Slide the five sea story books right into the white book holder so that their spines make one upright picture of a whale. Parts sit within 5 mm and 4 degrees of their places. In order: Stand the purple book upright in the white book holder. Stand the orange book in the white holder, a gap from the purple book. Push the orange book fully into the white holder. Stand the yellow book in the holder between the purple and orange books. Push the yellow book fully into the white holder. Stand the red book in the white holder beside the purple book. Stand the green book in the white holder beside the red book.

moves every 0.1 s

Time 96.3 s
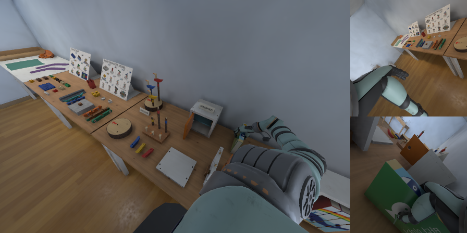C542 R613651369500600500416500554026t513519605i517557605m504557606e608586295 L370549259500600500571500429081t513510603i518411604m503410605e382536175 E455540

Rt500501500i500499500m500499500
Rt501509498i500495498m500497498
Rt502517495i500490497m500494497
R500497499t502522493i500487496m500492497
R499491499m500492497
R499482499t502522493i499486495m500491496
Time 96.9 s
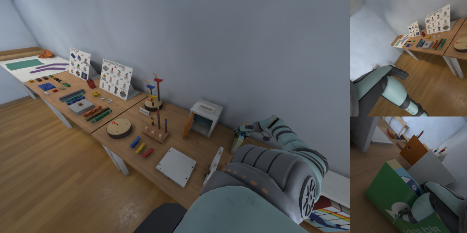C543 R613650369500600500416500554022t513521604i518555605m503556606e608586294 L370549259500600500571500429081t513510603i518411604m503410605e382536175 E455540

R498470499
R495459499
R487454502500500499500
R479453505
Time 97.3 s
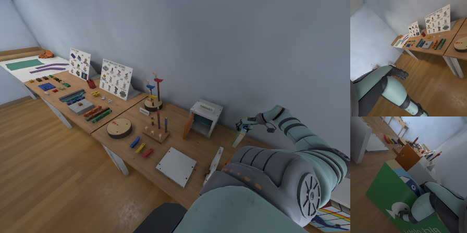C542 R608632370501600500416501554021t513521604i517555605m503555605e613578290 L370549259500600500571500429081t513510603i518411604m503410605e382536175 E455540

R474455506e505486498
R472457507e503488501
R470458506e503485503
R469458505500501501500
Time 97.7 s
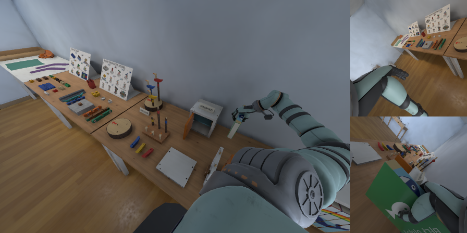C542 R596614373501600500416501554021t513521604i517555605m503555605e615571290 L370549259500600500571500429081t513510603i518411604m503410605e382536175 E455540

R469458503
R469458501
R470457500
R470458499
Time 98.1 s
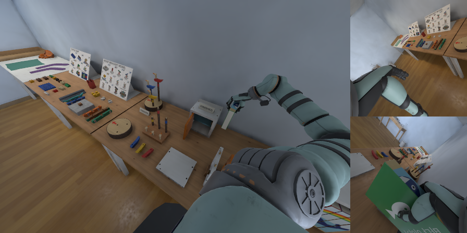C542 R582596374501600500417501555021t513521604i517555605m503555605e615564293 L370549259500600500571500429081t513510603i518411604m503410605e382536175 E455540

R473462499501499500500
R477466499t501522493m501492498e497495510
R483474499e496503511
R490483499
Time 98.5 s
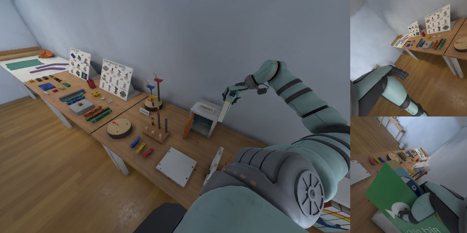C542 R573585375501600500416501554021t513521604i517555605m503555606e614561297 L370549259500600500571500429081t513510603i518411604m503410605e382536175 E455540

R495490499
hold
hold
hold
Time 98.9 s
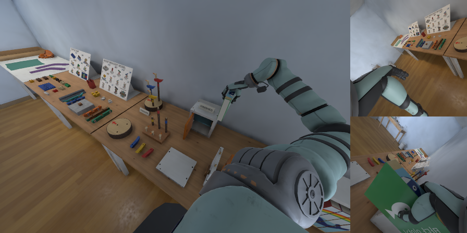C542 R572584375501600500416501554021t513521604i517555605m503555606e614561298 L370549259500600500571500429081t513510603i518411604m503410605e382536175 E455540

B500500498
B499502492
B498504483
B498506473
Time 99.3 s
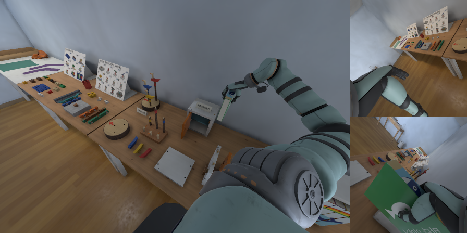C543 R572584374501600500416501554021t513521604i517555605m503555606e613561299 L370549259500600500571500429081t513510603i518411604m503410605e383536173 E455540

B497507465
R500497497 B496509457
B496511449
Rt501522493m500491496 B495513443
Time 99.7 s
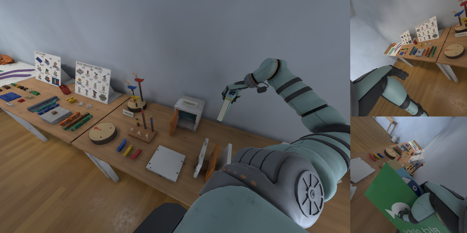C543 R572584374501600500416500554021t513521604i517555605m503555606e612561301 L370549259500600500571500429081t513510603i518411604m503410605e384536172 E455540

B495514437
B495515431
B494516427
B493516424
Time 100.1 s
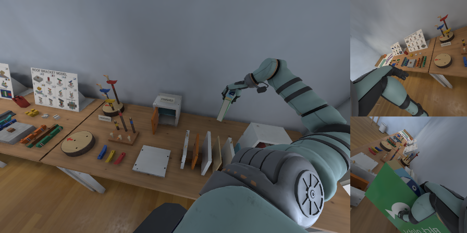C543 R572584374501600500416501554021t512521604i517555605m503555606e612561302 L370549259500600500571500429081t513510603i518411604m503410605e384536172 E455540

B494516422
B494517421
B494518421
B494517421
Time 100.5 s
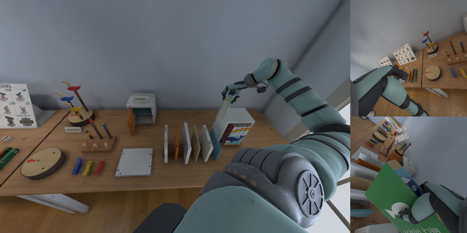C543 R572584374501600500416500554021t512521604i517555605m503555606e611561302 L370549259500600500571500429081t513510603i518411604m503410605e384536172 E455540

B494516424
B494516427
B494515431
B495514436
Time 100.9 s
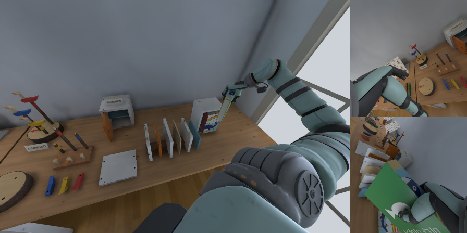C542 R572584375501600500416500554021t512521604i517555605m503555606e612561301 L370549259500600500571500429081t513510603i518411604m503410605e384536173 E455540

B495513442
B496511449
B496509456
B497507464
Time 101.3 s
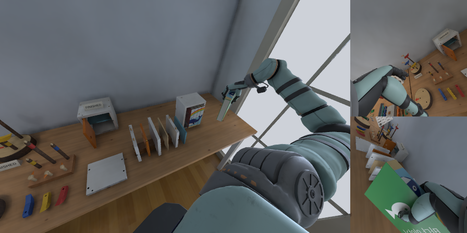C542 R572584375501600500416500554021t512521604i517555605m503555606e613561300 L370549259500600500571500429081t513510603i518411604m503410605e383536174 E455540

B498506473
B498504482
B499502491
hold
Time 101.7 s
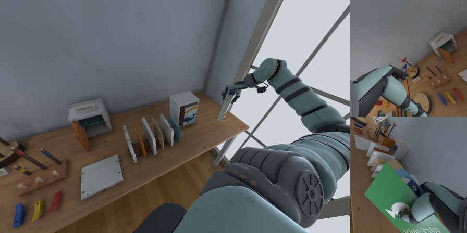C542 R572584375501600500416500554021t512521604i517555605m503555606e614561298 L370549259500600500571500429081t513510603i518411604m503410605e382536175 E455540

hold
hold
hold
hold
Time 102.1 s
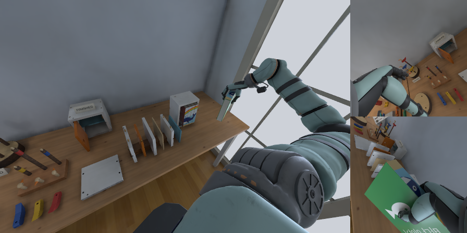C543 R572584375501600500416501554021t512521604i517555605m503555606e614561298 L370549259500600500571500429081t513510603i518411604m503410605e382536175 E455540

R499497497
R497501498501500500500
R494506498503499500500
R492510497506496500500
